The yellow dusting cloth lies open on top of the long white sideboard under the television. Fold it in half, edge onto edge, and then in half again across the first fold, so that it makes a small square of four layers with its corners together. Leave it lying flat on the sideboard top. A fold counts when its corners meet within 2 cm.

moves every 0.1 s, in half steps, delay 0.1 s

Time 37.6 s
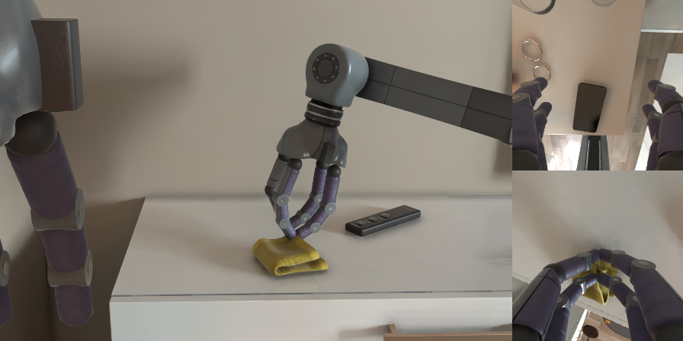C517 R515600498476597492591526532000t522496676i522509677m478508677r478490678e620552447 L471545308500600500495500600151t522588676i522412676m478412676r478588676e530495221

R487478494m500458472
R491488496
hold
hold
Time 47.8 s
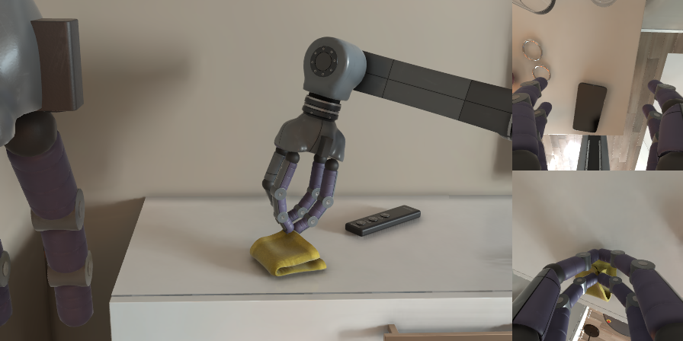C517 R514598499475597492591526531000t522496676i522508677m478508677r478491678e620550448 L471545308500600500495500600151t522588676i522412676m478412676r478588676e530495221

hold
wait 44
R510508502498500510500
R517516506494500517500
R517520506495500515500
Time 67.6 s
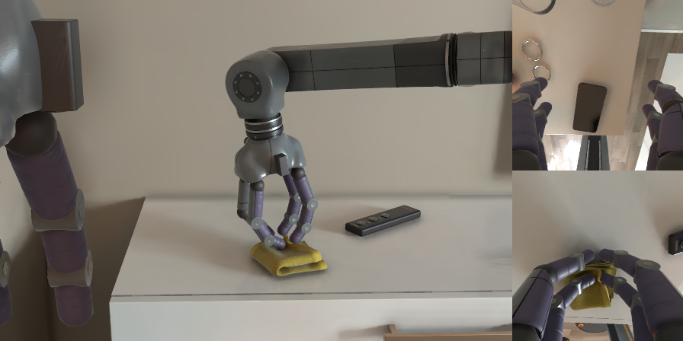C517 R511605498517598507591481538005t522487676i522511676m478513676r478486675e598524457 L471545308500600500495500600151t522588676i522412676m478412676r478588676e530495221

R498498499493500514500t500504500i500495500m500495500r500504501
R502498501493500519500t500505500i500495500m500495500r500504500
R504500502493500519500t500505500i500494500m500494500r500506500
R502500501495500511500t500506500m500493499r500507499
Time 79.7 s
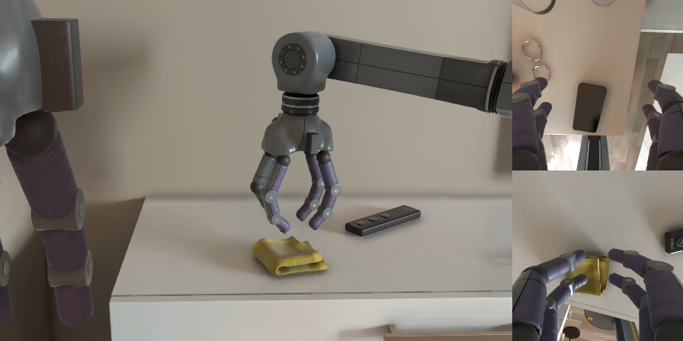C517 R516598499500600500592500539034t522473676i522526676m478527676r478473675e613539453 L471545308500600500495500600151t522588676i522412676m478412676r478588676e530495221

R498498499
hold
hold
R494504499502496496500t500505500i500496500m500496500r500505500
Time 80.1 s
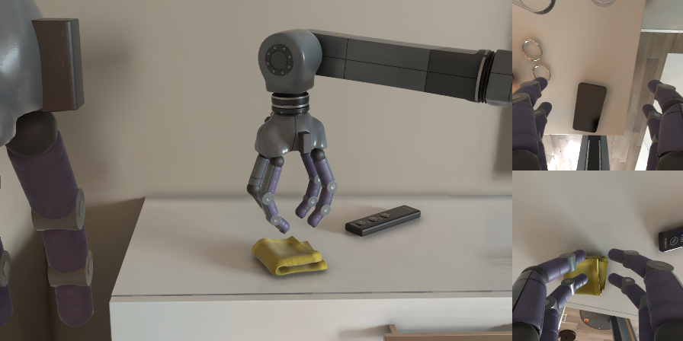C517 R516597499505600502592495539034t522473676i522526676m478527676r478473676e610535455 L471545308500600500495500600151t522588676i522412676m478412676r478588676e530495221

R487510498504490491500t500506500i500495500r500506500
R487516500505490489500m500496500
R490520502503494493500t500502499i500497499r500504498
R496522503502496496500t500506498i500492498m500491498r500509497
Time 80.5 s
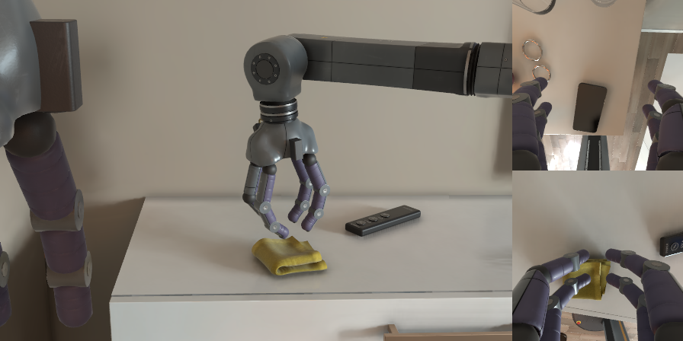C517 R514600499511599505589488544024t522479676i522522676m478523676r478479676e605531456 L470545308500600500495500600151t522588676i522412676m478412676r478588676e530495221

R502522501t500501500i500499500m500498500r500500501
R501518498t500499501i500501501r500498501
R498510499
R500504500r500498500
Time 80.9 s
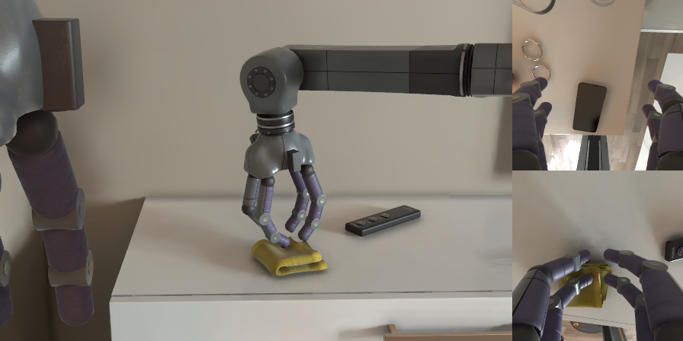C517 R514605499512599506588487545020t522480676i522519676m478520675r478481676e604529456 L471545308500600500495500600151t522588676i522412676m478412676r478588676e530495221

Rr500498500
Rr500498501
Rr500497501
Rt500505500i500496500m500497500r500502501
R497502496501500498500i500495500m500496500r500504500
R495502496502500496500t500506500i500495500m500496500r500505500
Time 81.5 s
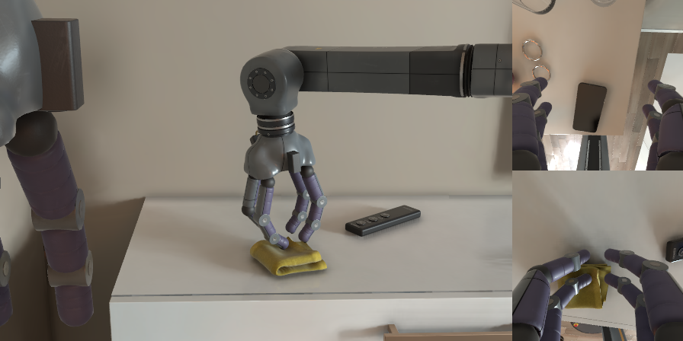C517 R514605499512599506588487545020t522481676i522520676m478520676r478480676e604530456 L471545308500600500495500600151t522588676i522412676m478412676r478588676e530495221

R493500497504500495500t500505500i500495500m500496500r500505500
R493500497504500495500t500505500i500495500m500496500r500505500
R495500497502500496500t500505500i500495500m500496500r500505500
R495500497t500505500i500495500m500496500r500505500
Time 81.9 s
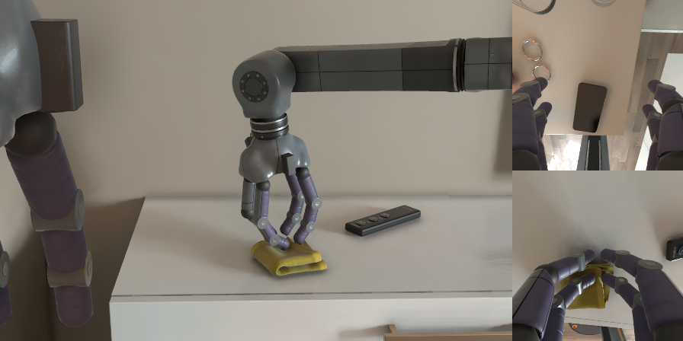C517 R512605499515598508588483545006t522488676i522513676m478515676r478487676e601526457 L471545308500600500495500600151t522588676i522412676m478412676r478588676e530495221

R496500498498500504500t500505500i500495500m500496500r500505500
R498498499494500513500t500505500i500495500m500496500r500505500
R503498499491500518500t500506500i500494500m500495500r500505500
R504498502491500518500i500493499m500494500r500506500
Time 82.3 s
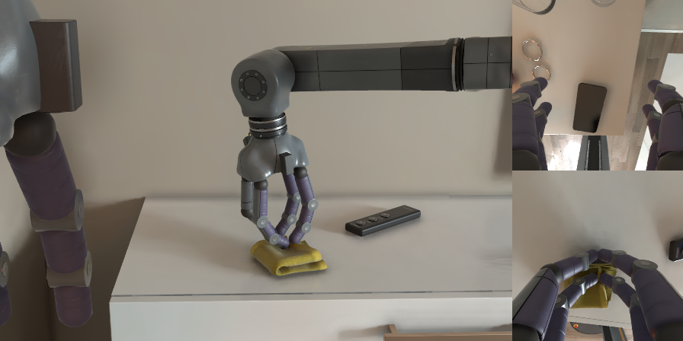C517 R511605498512599506588487545000t522493677i522509677m478512676r478491676e602528456 L470545308500600500495500600151t522588676i522412676m478412676r478588676e530495221

R502500501495500511500i500492498m500493499r500507499
R500500500t500505498i500494498m500496499r500505498
Rt500511495i500484493m500486494r500514493
R500498500499498502500t500521489i500471485m500473486r500527485
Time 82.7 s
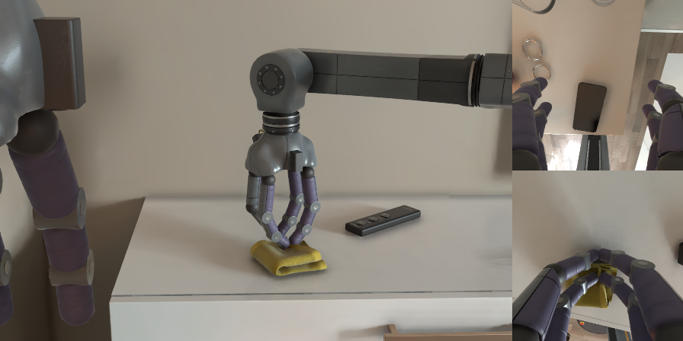C517 R511605498503600502589496545000t522494678i522509678m478511678r478492678e607534455 L471545308500600500495500600151t522588676i522412676m478412676r478588676e530495221

R503492499497488507500t500529483i500459474m500461476r500539475
R506484501494478513500t500531481i500456471m500459473r500542472
R506480501496472514500
R504482497498468514500i500457471m500463475
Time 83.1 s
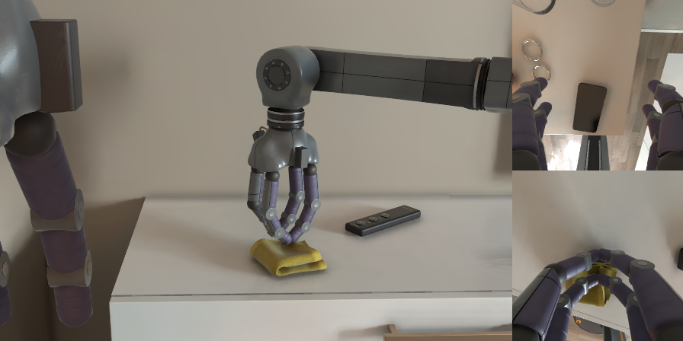C517 R512603498498600500585502553000t522496677i522508678m478506675r478495676e610537454 L471545308500600500495500600151t522588676i522412676m478412676r478588676e530495221

R502486496500466513500
R502490496502468510500
R502494496502474505500
R501498498502480501500
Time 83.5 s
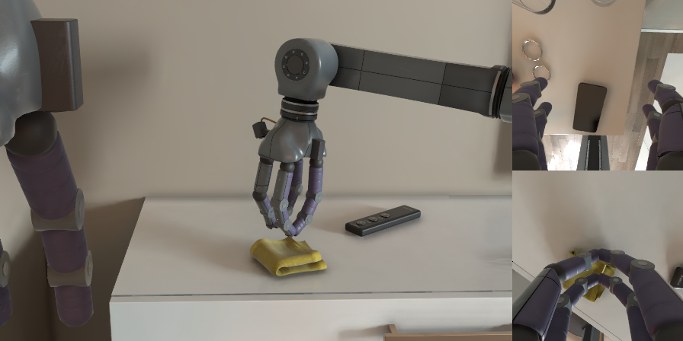C517 R512600498488599498568510572000t522496677i522508678m478507675r478495676e615540453 L471545308500600500495500600151t522588676i522412676m478412676r478588676e530495221

R501500498
R500500500500498500500t500498499i500498499m500501501r500499500
R500500500t500497499i500499499m500502501r500498500
Rm500502500
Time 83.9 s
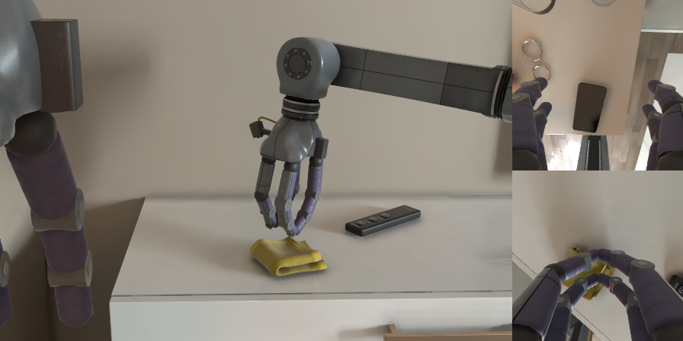C517 R512599497488599497561509578000t522495677i522508678m478507676r478494676e615540453 L471545308500600500495500600151t522588676i522412676m478412676r478588676e530495221

Rt500505496i500491495m500493496r500508495
Rt500505497i500493496m500494497r500507496
R500498500501502498500t500503498i500495497m500496498r500505498
R501496498503510495500t500498499i500501498m500501499r500499499
R501496498503520488500t500489500i500510500m500509500r500490500
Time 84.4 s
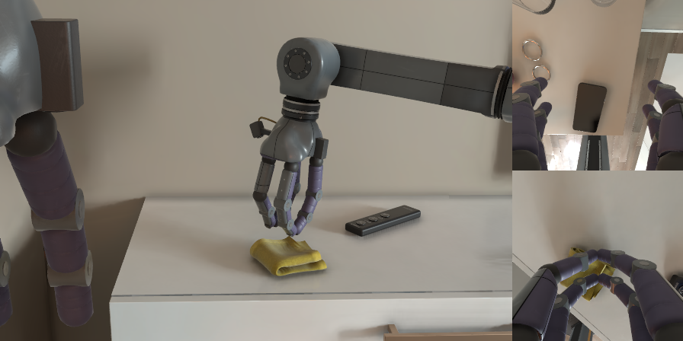C517 R512599498488599498562509578000t522493675i522508676m478508675r478493676e615540453 L471545308500600500495500600151t522588676i522412676m478412676r478588676e530495221

R498496499504526486500t500484500i500515500m500514500r500484500
R498498499507528486500t500487501i500514501m500513501
R500502500507530486500
R500504500505528485500t500499500i500503500
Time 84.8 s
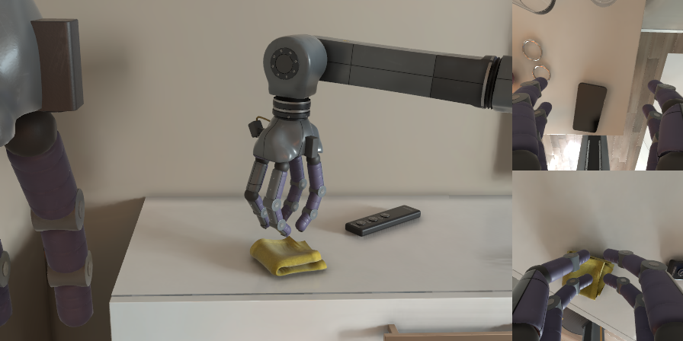C517 R512599497498600502576500565024t522478675i522520676m478520675r478480676e611536454 L471545308500600500495500600151t522588676i522412676m478412676r478588676e530495221

R500508500504524486500m500501500
R500512500505520489500t500501500i500499500
R502518501503512495500m500499500r500501500
R500520500t500501500i500499500
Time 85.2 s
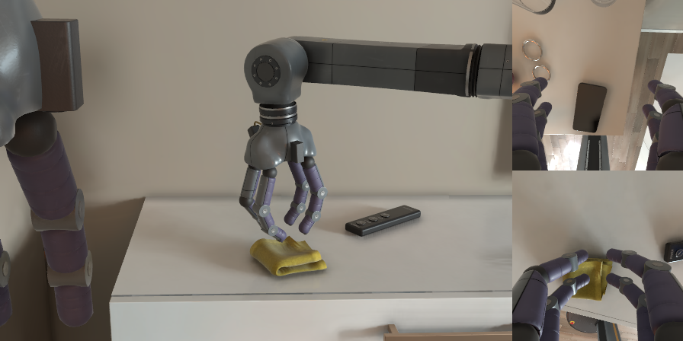C517 R513601498509599506586489549027t522477676i522523676m478523676r478477676e606531456 L471545308500600500495500600151t522588676i522412676m478412676r478588676e530495221

R501518498
R501512498
hold
R500502500
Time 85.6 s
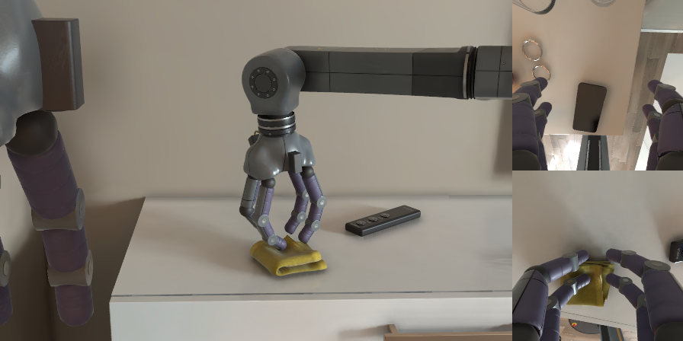C517 R513605498510599506587489548026t522478676i522523676m478522676r478478676e605531456 L471545308500600500495500600151t522588676i522412676m478412676r478588676e530495221

hold
R500500500
Rt500503500i500496500m500496500r500504500
R498500499501500498500t500504500i500495500
R496500498502500496500t500504500i500495500m500495500r500504500
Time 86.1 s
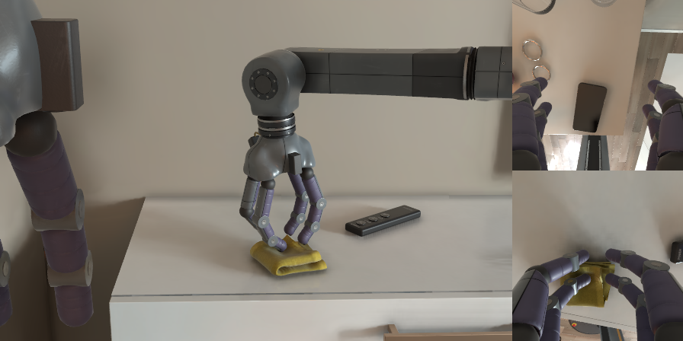C517 R513605498510599506587489548022t522479676i522521676m478521676r478479676e605531456 L471545308500600500495500600151t522588676i522412676m478412676r478588676e530495221

R495500497503500495500t500504500i500495500m500495500r500504500
R495500497t500504500i500495500m500495500r500504500
R493498497502500496500t500504500i500495500m500495500r500504500
R495500496502500496500t500504500i500495500m500495500r500504500
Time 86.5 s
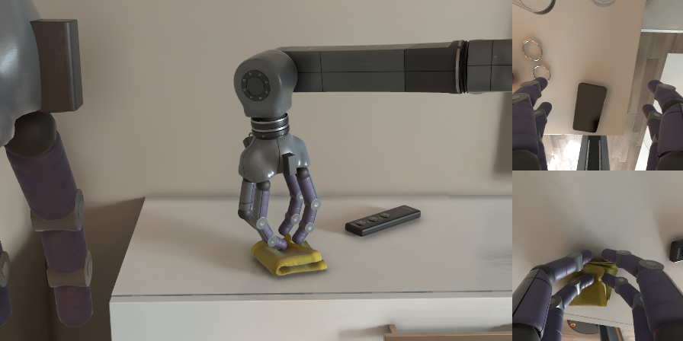C517 R512605497513599507587485548011t522485676i522515676m478515676r478484675e602528456 L471545308500600500495500600151t522588676i522412676m478412676r478588676e530495221

R495500496t500504500i500495500m500495500r500504500
R495500496499500502500t500504500i500495500m500495500r500504500
R495498497496500509500t500504500i500495500m500495500r500504500
R498498499493500514500t500504501i500495500m500495500r500504501
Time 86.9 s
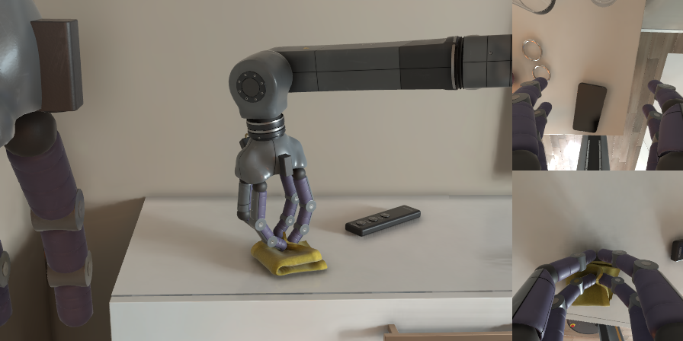C517 R510605496513599507587485548000t522490676i522509676m478510676r478488676e601526457 L471545308500600500495500600151t522588676i522412676m478412676r478588676e530495221

R503500499493500514500t500504500i500494500m500494500r500505500
R504500502495500511500t500505500i500494499m500493499r500506499
R502500501497500507500t500507500m500495499r500508499
Rt500503499m500494498r500505498
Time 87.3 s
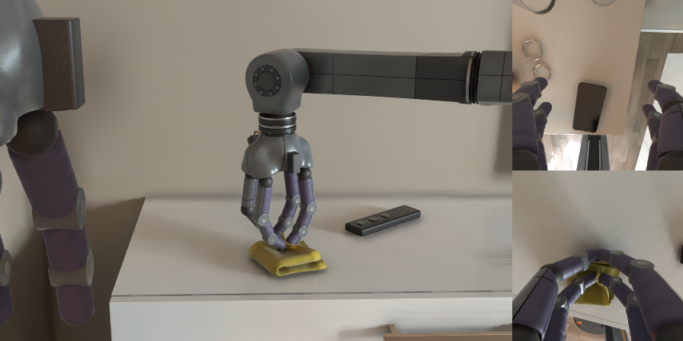C517 R510605496503600502588496548000t522492677i522507678m478509678r478488678e606532455 L471545308500600500495500600151t522588676i522412676m478412676r478588676e530495221

Rt500510495i500483493m500483493r500516493
R500498500t500520489i500470484m500469484r500530485
R504490500497494507500t500529483i500458473m500457473r500542474
R507484499494488517500t500530482i500457471m500455470r500545472
R512482499494484517500
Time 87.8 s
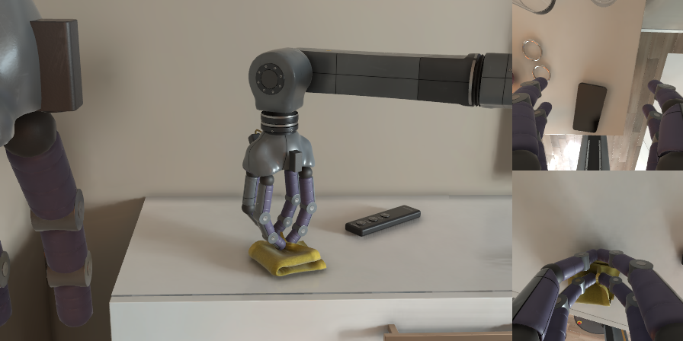C517 R510604496500600501587499550000t522494677i522506677m478508678r478489678e608535455 L470545308500600500495500600151t522588676i522412676m478412676r478588676e530495221

R511482501498482514500
R504490502501488507500
R500498500
hold
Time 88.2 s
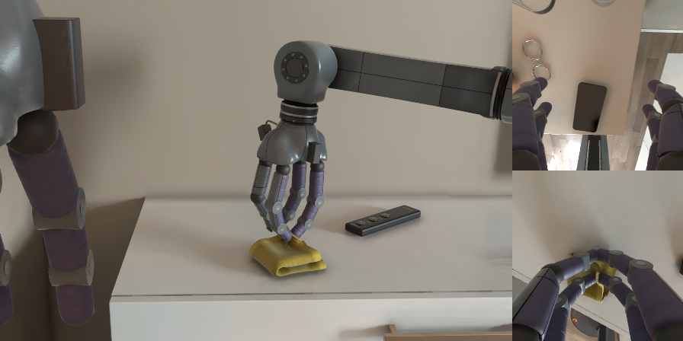C517 R512601496490599498580509559000t522494676i522506677m478508678r478489678e615540453 L471545308500600500495500600151t522588676i522412676m478412676r478588676e530495221

hold
hold
hold
hold
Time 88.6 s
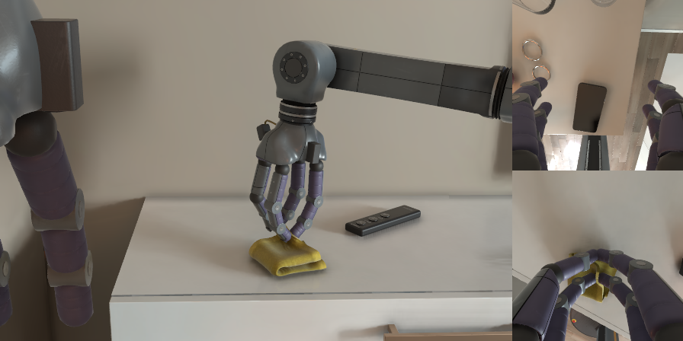C517 R512600496490599498580509559000t522494676i522506677m478508678r478489678e614540453 L471545308500600500495500600151t522588676i522412676m478412676r478588676e530495221

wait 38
Rt500522488
Rt500491498
hold
Rt500490498
Rt500487499
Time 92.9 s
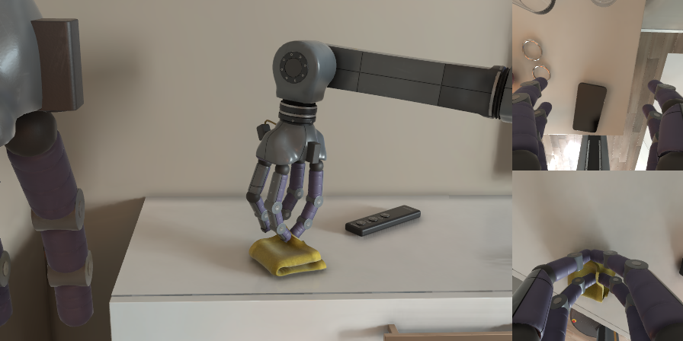C517 R512601496490599498580509559000t522479677i522491671m478508678r478489678e614540453 L471545308500600500495500600151t522588676i522412676m478412676r478588676e530495221

Rt500486499
Rt500491499
hold
Rt500501499
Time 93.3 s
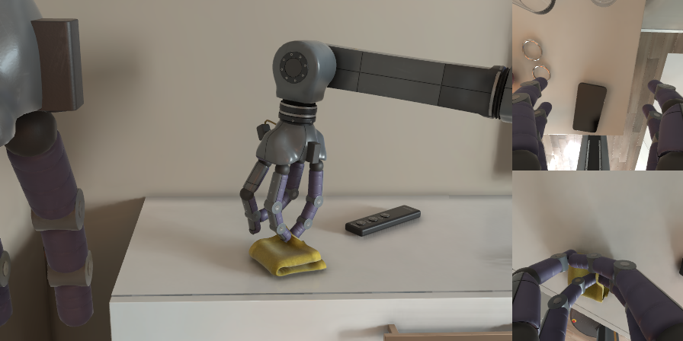C517 R512601496490599498580509559000t522458677i522469655m478508678r478489678e614540453 L471545308500600500495500600151t522588676i522412676m478412676r478588676e530495221

hold
hold
R505498498499494502500
R511496496500488500500
R511498496501486498500
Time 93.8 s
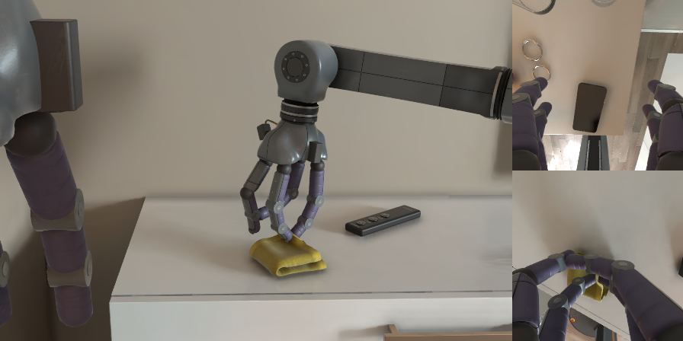C517 R512600496490599498578510562000t522457676i522468653m478508678r478489678e615541452 L470545308500600500495500600151t522588676i522412676m478412676r478588676e530495221

R511502496502486496500r500544472
R509506495503488495500
R507506494503490493500
R505504498
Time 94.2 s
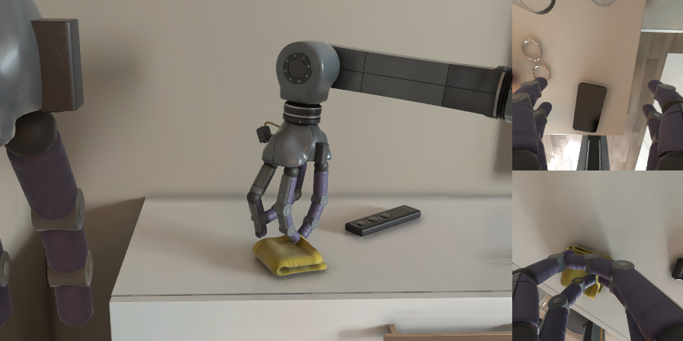C517 R515601495493600499572506569000t522457676i522467653m478508678r478489678e616540452 L471545308500600500495500600151t522588676i522412676m478412676r478588676e530495221

hold
hold
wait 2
Rt500493500
hold
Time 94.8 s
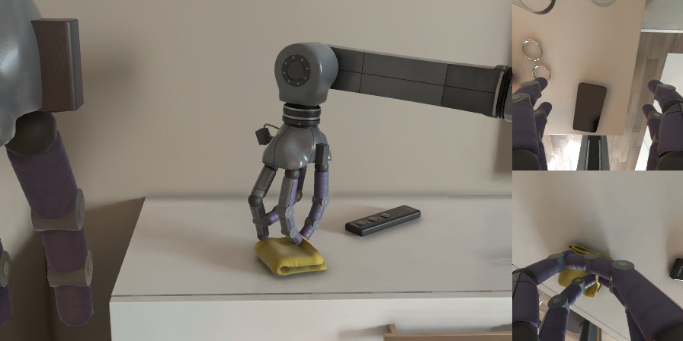C517 R515601495494600499571505570000t522456676i522467653m478508678r478489678e616540453 L471545308500600500495500600151t522588676i522412676m478412676r478588676e530495221

hold
hold
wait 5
R499500497502494492500
R497502496503490484500
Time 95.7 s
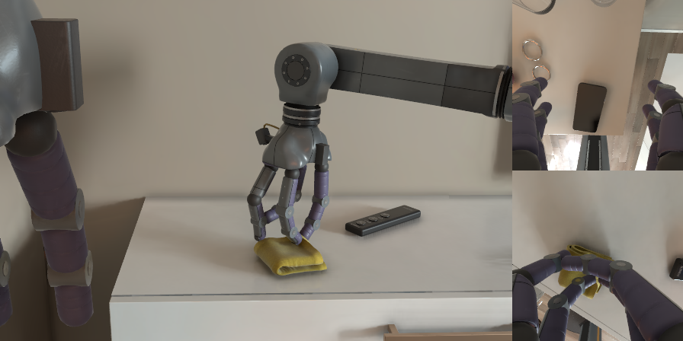C517 R515601495494600499571505570000t522450676i522464649m478508678r478489678e616540453 L471545308500600500495500600151t522588676i522412676m478412676r478588676e530495221

R495504497503492475500
R495506497503496470500
R494504499505500471500
R496504498504500473500
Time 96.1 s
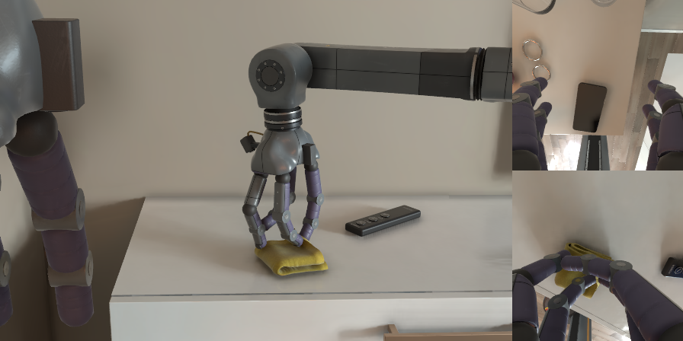C517 R515602495512599501566491574000t522450676i522464649m478508678r478489677e606530456 L471545308500600500495500600151t522588676i522412676m478412676r478588676e530495221

R496502498504500478500
R498500499503500484500
R500500500502500492500
hold
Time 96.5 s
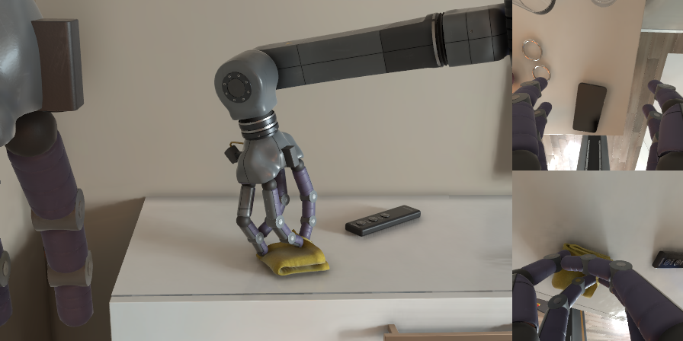C517 R515603495529595505564477574000t522450676i522464649m478508678r478489677e592514457 L470545308500600500495500600151t522588676i522412676m478412676r478588676e530495221

R502502501
hold
hold
R501498498500500509500
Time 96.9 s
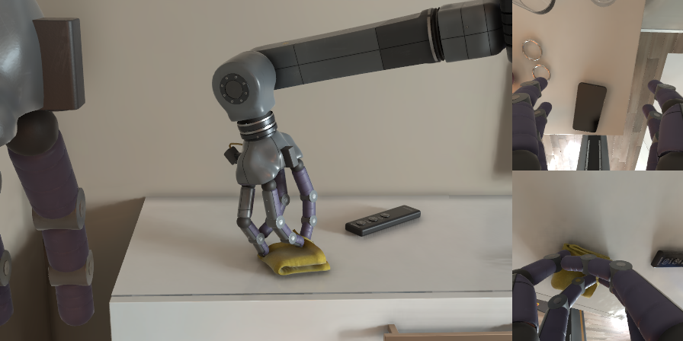C517 R515603495530595505564476573000t522450676i522464649m478508678r478489677e592513457 L471545308500600500495500600151t522588676i522412676m478412676r478588676e530495221

R503494499500502518500e559570501
R504494500499502521500
R505488503500508524500
R501482503498514528500
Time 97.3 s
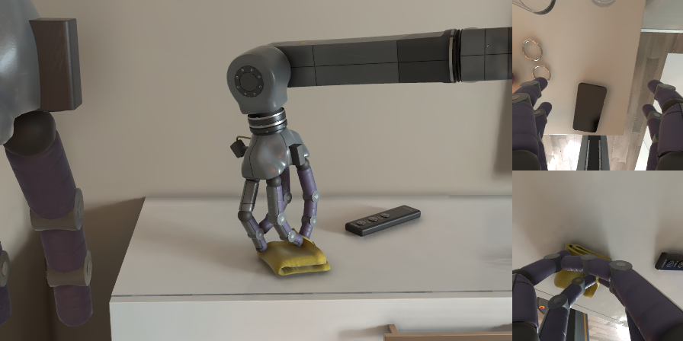C517 R515602495519598504567484573000t522450676i522464649m478508678r478489677e601525457 L471545308500600500495500600151t522588676i522412676m478412676r478588676e530495221

R495472502497522525500r500544472
R485464499497528521500
R473464496497530512500
R462468491499530502500
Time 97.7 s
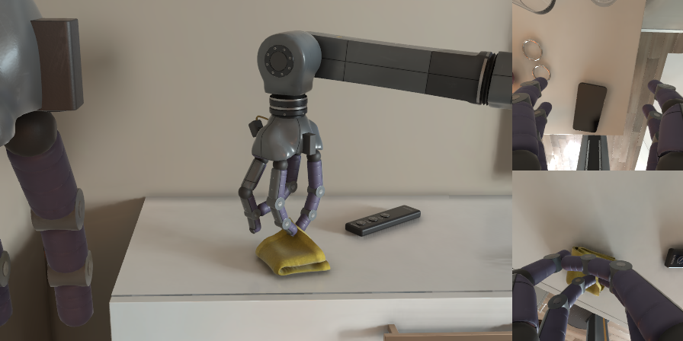C517 R513596495500600500579500561000t522450676i522464649m478508678r478489677e611536454 L471545308500600500495500600151t522588676i522412676m478412676r478588676e530495221

R452474488502528492500
R450484485504524486500
R451490486504520486500
R463498489503514488500
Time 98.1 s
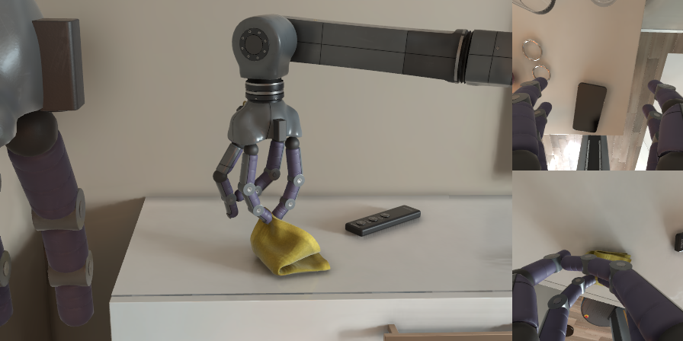C517 R503591493504600501590495543000t522450676i522464649m478508678r478489677e600526457 L471545308500600500495500600151t522588676i522412676m478412676r478588676e530495221

R470502493503508488500
R474504494503506488500
R470504493505506489500e421428476
R469512492504504486500e414446466
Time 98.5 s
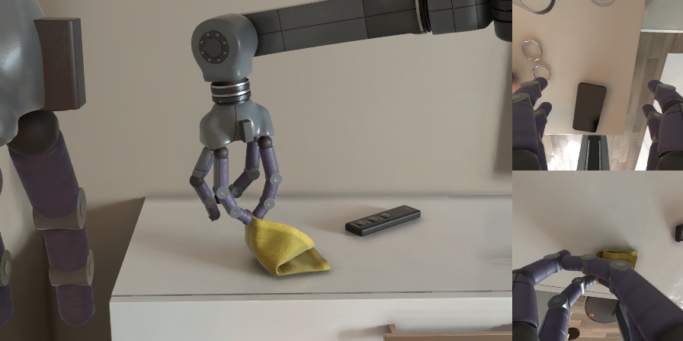C517 R496591491515599504592485535000t522450676i522464649m478508678r478490677e585504455 L471545308500600500495500600151t522588676i522412676m478412676r478588676e530494221

R469514490503500488500e419466466
R480510491
R495502497501500498500
R504500502500500500500
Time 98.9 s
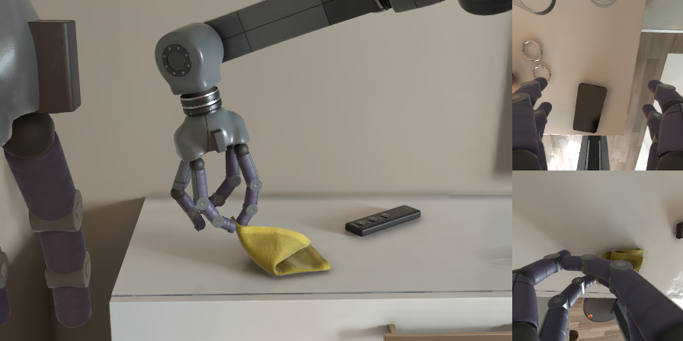C517 R490593489524597506591476533000t522450676i522464649m478508678r478490677e569495449 L470545308500600500495500600151t522588676i522412676m478412676r478588676e530495221

hold
hold
hold
R512492503499500506500
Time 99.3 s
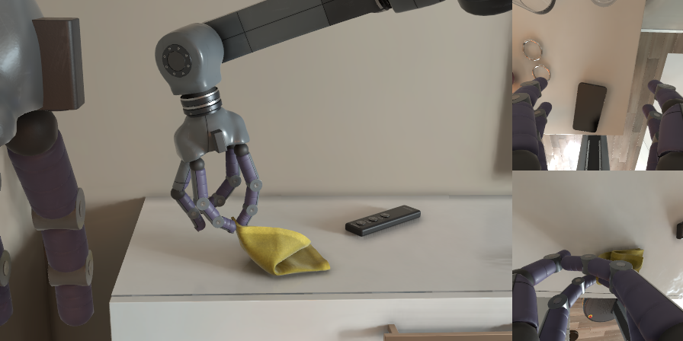C517 R491594489524597506591476533000t522450676i522464649m478508678r478490677e569495449 L471545308500600500495500600151t522588676i522412676m478412676r478588676e530495221

R525484508496500514500e571522532
R530482507495500515500e585544536
R528484507496500514500e581562530
R525488508497500512500e577582523
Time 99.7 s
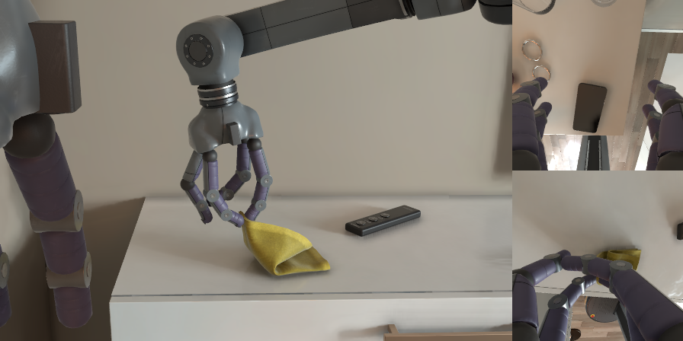C517 R495591490516599504593484534000t522450676i522464649m478508678r478490677e581500454 L471545308500600500495500600151t522588676i522412676m478412676r478588676e530495221

R524496505497500512500e565602513
R521498501498500510500e553602501
R524496505498500510500e541592493
R525496508498500510500
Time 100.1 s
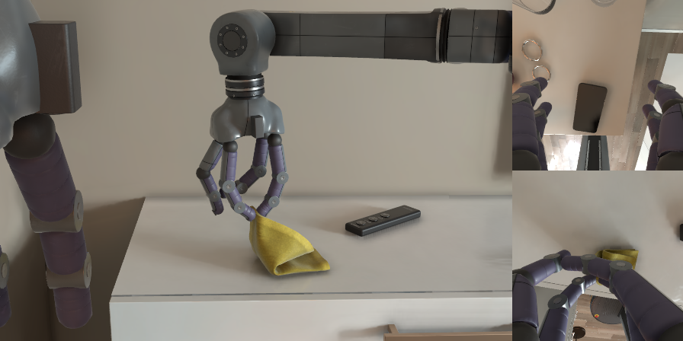C517 R499589491505600501594495534000t522450676i522464649m478508678r478490677e596522457 L470545308500600500495500600151t522588676i522412676m478412676r478588676e530495221

R530498507498500510500
R540506510496500518500e556560485
R553516514494500526500e579564478
R560526518493500530500e586566468
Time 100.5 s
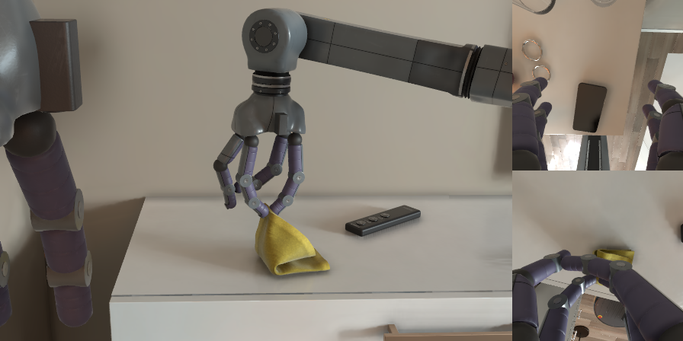C517 R505589493494600498594506534000t522450676i522464649m478508678r478489677e607538454 L470545308500600500495500600151t522588676i522412676m478412676r478588676e530495221

R557532516492500531500e580570458
R548538512492500531500
R538542509493500530500
R523532507496502522500
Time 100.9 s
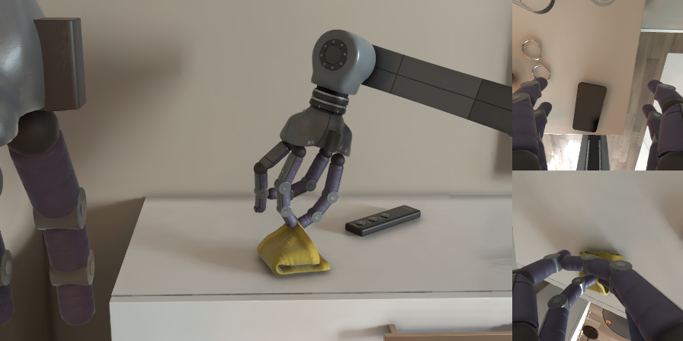C517 R517596496470595493589531533000t522450676i522464649m478508678r478489678e624553445 L471545308500600500495500600151t522588676i522412676m478412676r478588676e530495221

R510514502
R502500501499500502500
hold
Rt500504500i500503502m500460474r500540475
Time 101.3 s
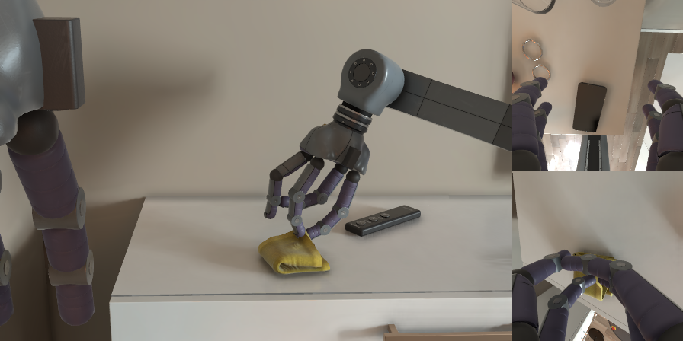C517 R520600497460591491586541532000t522450676i522464649m478508677r478489678e629559440 L471545308500600500495500600151t522588676i522412676m478412676r478588676e530495221

R500502500t500519500i500547524m500508495r500491496
R502506501499500502500i500565527m500534496r500471497
R504504502501500498500i500556520m500538496r500468497
R502498501503500488500i500533506m500525500r500479500
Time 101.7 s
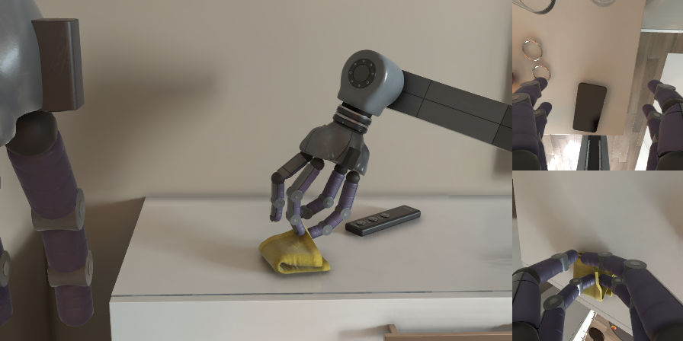C517 R520601498460591490586541532015t522465676i522499669m478515674r478482674e629559440 L471545308500600500495500600151t522588676i522412676m478412676r478588676e530495221

R497492501505500476500i500513501m500502502r500498501
R493488501506500468500m500492503r500506502
R489486499508500464500m500492502r500506501
R485484499508500464500
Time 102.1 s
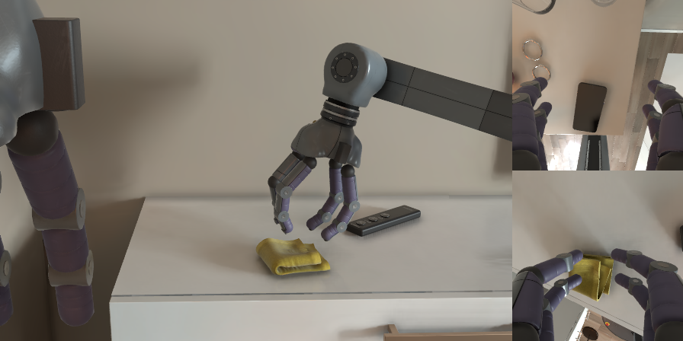C517 R520600498475597494591526533043t522468676i522531676m478536675r478464675e625552446 L471545308500600500495500600151t522588676i522412676m478412676r478588676e530495221

R482484500509500467500r500502500
R480488500508498469500
R487492498506500478500
R496496500502500490500
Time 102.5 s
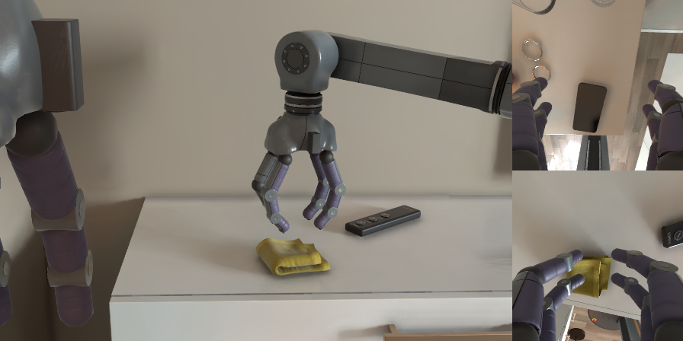C517 R517597498501600500594499534043t522468676i522531676m478532676r478468676e613538454 L471545308500600500495500600151t522588676i522412676m478412676r478588676e530495221

hold
hold
R502500496500502500500t500501500m500499500
R507500486500508500500t500510500i500491500m500491500r500509500
